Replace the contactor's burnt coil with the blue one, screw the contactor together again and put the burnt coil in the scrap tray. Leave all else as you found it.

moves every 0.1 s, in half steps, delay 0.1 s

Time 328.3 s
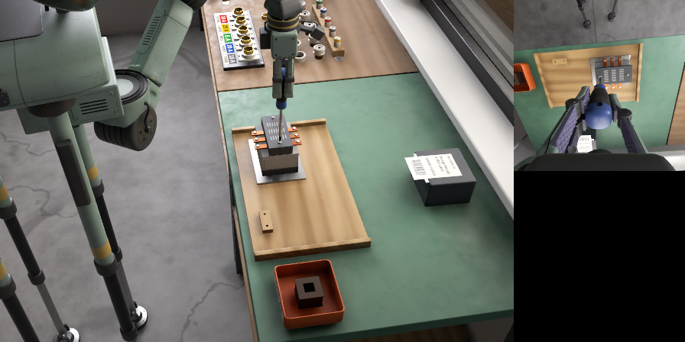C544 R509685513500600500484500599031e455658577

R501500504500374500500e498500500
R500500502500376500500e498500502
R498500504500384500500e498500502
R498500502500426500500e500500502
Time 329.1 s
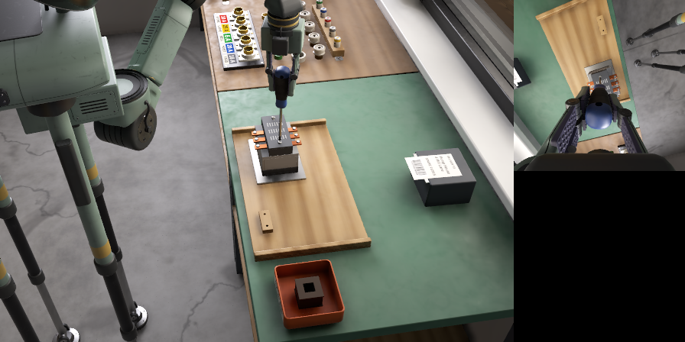C544 R509685514500600500402500518031e454658578

R500506500e507512505
R500510500500504500500e515522508
R500510500500524500500e523528509
R500508498500548500500
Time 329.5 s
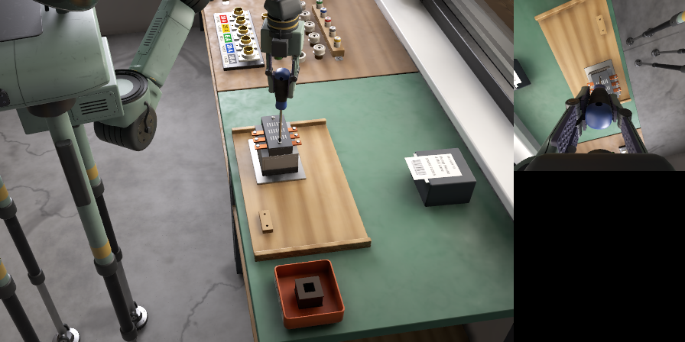C544 R509687514500600500403500524031e457662579

R500506498500578500500
R502506496500602502500
R502506498500616502500e532536502
R500506498500618502500e512514502
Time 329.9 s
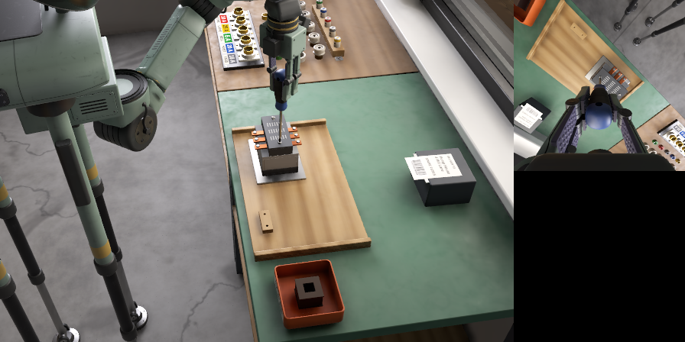C544 R510687514500600500430500571031e463668579

R498506498500618500500e500504502
R498506498500618500500e500502502
R498506498500616502500e500502502
R498506500500618500500e500502502
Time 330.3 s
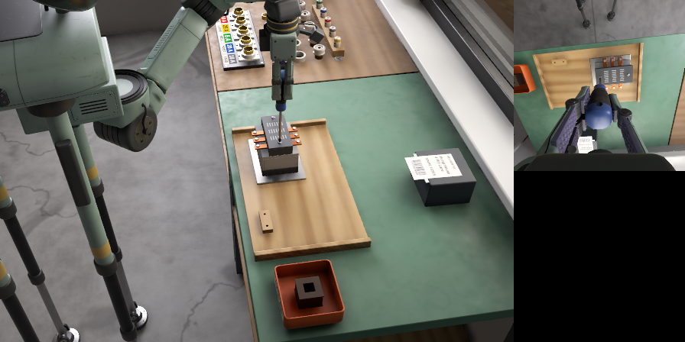C544 R509687513500600500517500599031e465669579

R496506499500616500500e498502502
R496506499500616500500e498502502
R496506501502618500500e498502502
R498506502500618500500e498502504
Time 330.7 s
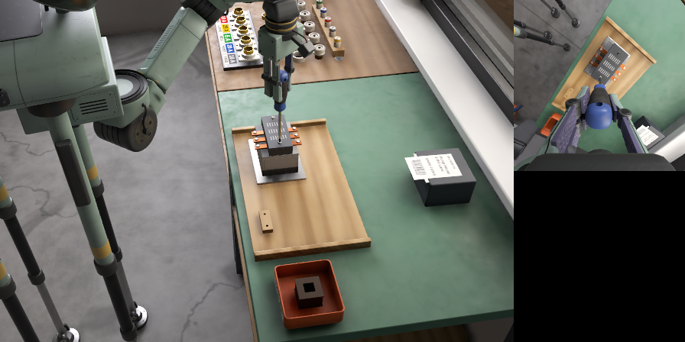C544 R508687513501600500584500554031e465669579

R498506504500618502500e498502504
R499506504502616500500e498502504
R499506504502616500500e496502503
R499506504502614500500e496502503
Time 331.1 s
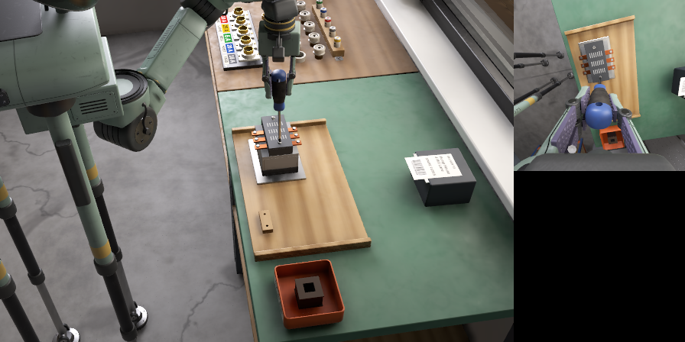C544 R508687514500600500596500473031e464669580

R499506504500598500500e496502503
R500506502500584500500e498502504
R502506502502572500500e500500502
R502506502502570500500e500502502
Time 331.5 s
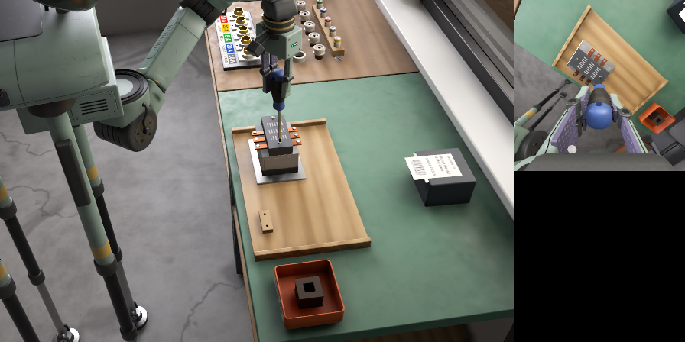C544 R507687514500600500568500426031e463669580

R502506502500570500500e500504502
R502506502500572500500e498502502
R502506502500572500500e500502502
R502506502500572500500e500502502
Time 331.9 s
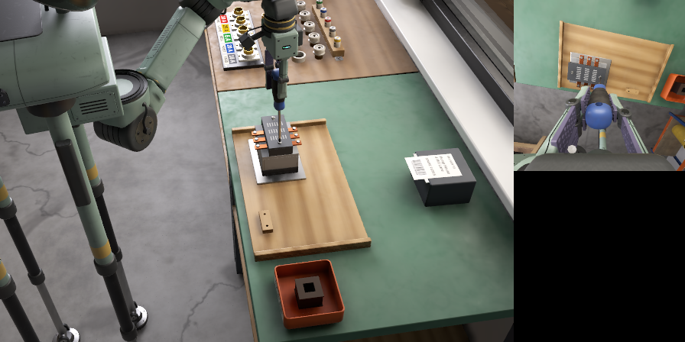C544 R508687515500600500525500403031e463669580

R502506502500572500500e500502502
R502506500500574500500e502502500
R504506501502574500500e502504500
R504506501500568500500e502504500
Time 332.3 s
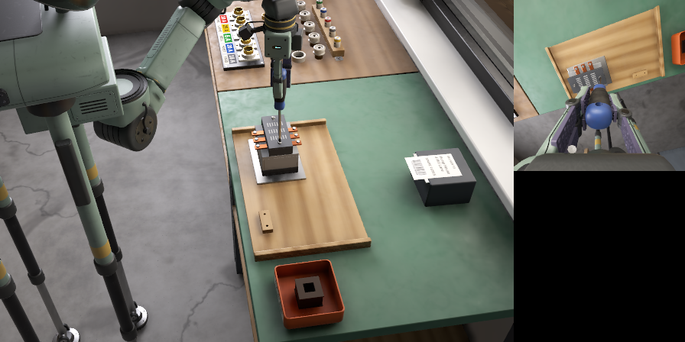C544 R508687515500600500476500403031e463669581

R502506500500544500500
hold
hold
hold
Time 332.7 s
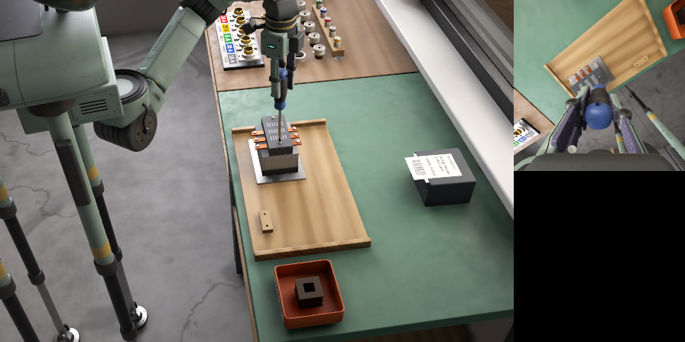C544 R508687515500600500454500411031e463669580

R500504500500492500500
R500502500500482500500
R500498500500484500500
R500494500
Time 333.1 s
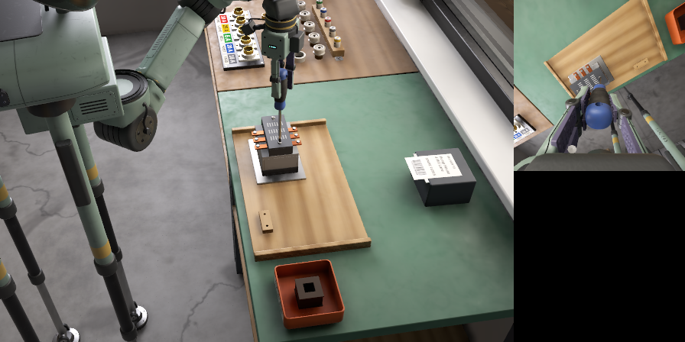C544 R508687515500600500461500408031e463668580

R500488500500498500500
R500488500500494500500
R500492502500474500500e480478497
R497496506500450500500e464468499
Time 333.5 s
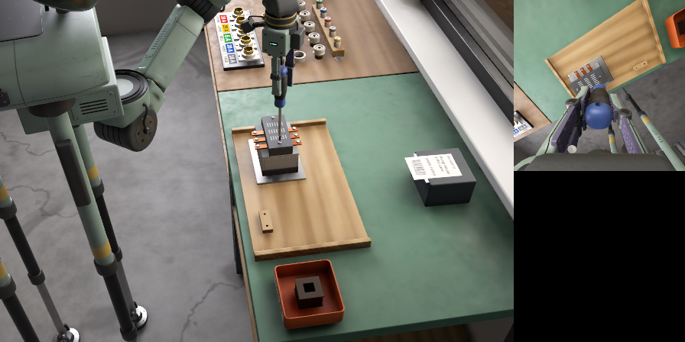C544 R508685515500600500469500405031e461666580

R495498507500418500500
R495498511500392500500e462472501
R496498516500380500500e475490505
R496498518498378500500e485502508
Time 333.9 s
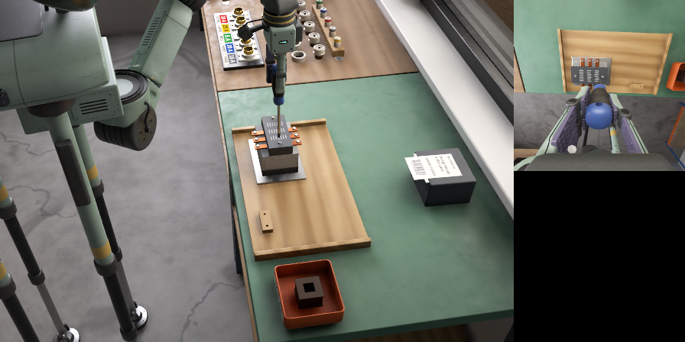C544 R507685517500600500528500404031e454660579

R495498520500378500500e487504510
R495498524500376500500e485502510
R497500526500380500500e475494507
R498500528500376500500e473494507
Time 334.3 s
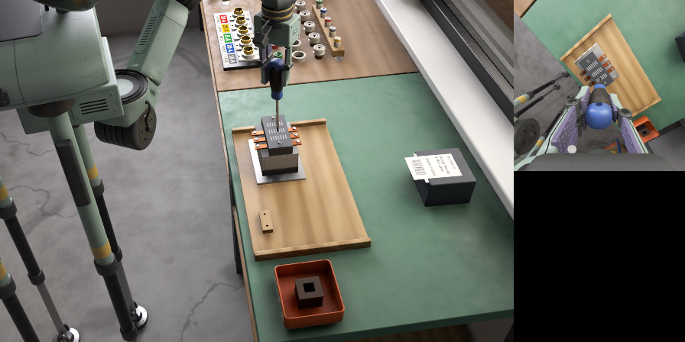C544 R507684521500600500592500461031e451660581

R498498528500376500500e479498507
R498498528500376500500e485504510
R498498528500378500500e485504510
R500500528500378500500e477496505
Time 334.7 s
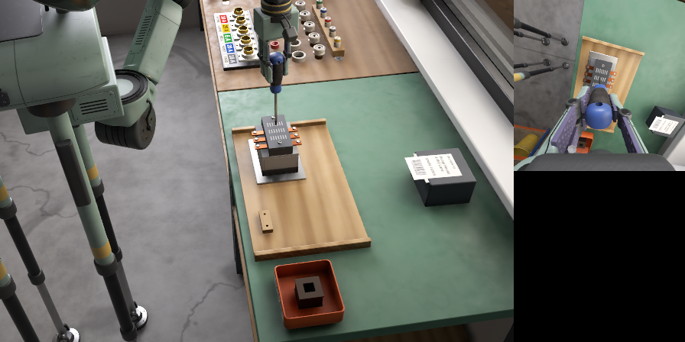C544 R506684528500600500583500556031e445660583

R500500528500376500500e475494503
R501500526500376500500e479496503
R499498524500376500500e487502506
R499498522500378500500e491504507
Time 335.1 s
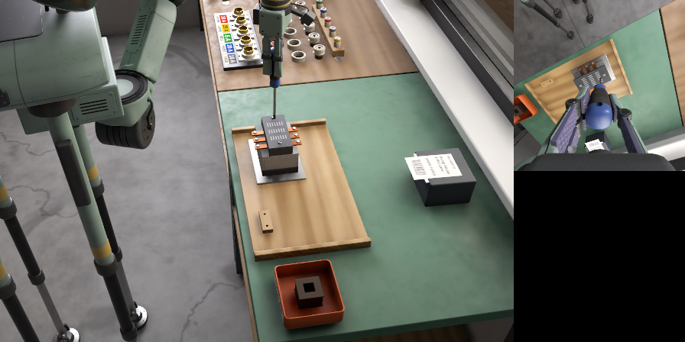C544 R506684533500600500520500598031e442659584

R500500518500378500500e491502505
R500500514500378500500e492500501
R501500510500378500500e484490496
R499500506500378500500e485486494
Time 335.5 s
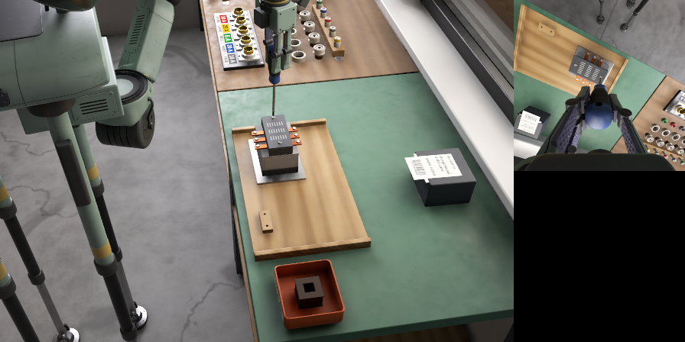C544 R506684536500600500437500578031e440660585

R499500504500374500500e488490496
R498500504500378500500e496498499
R498500504500378500500e496500499
R498500502500384500500e496500499
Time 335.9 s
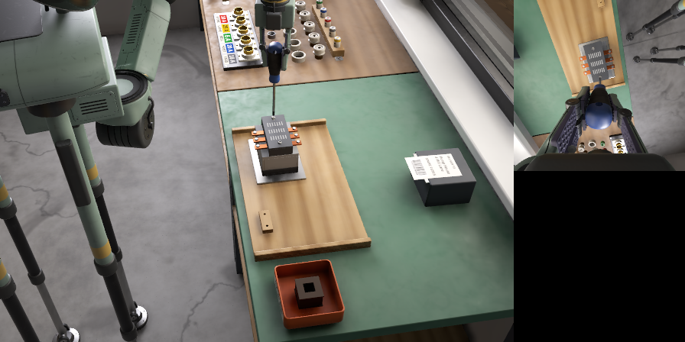C544 R506684537500600500400500499031e437658584

R498498500500426500500
Re500500500
R500500500500496500500
hold
